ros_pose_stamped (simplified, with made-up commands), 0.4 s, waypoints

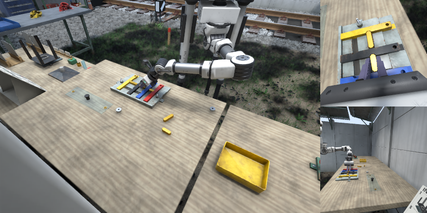R 442 -421 37, -30 -55 -78, -88 47 0, 17. Base. Camera 1218 -251 615, -72 -6 -70, -8 100 0
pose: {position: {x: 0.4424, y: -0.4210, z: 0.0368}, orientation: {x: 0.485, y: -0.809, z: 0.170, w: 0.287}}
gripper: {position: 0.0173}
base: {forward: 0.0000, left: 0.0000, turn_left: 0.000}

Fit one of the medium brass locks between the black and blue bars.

pose: {position: {x: 0.4425, y: -0.4207, z: 0.0330}, orientation: {x: 0.484, y: -0.809, z: 0.173, w: 0.286}}
gripper: {position: 0.0002}
base: {forward: -0.0001, left: -0.0001, turn_left: 0.000}
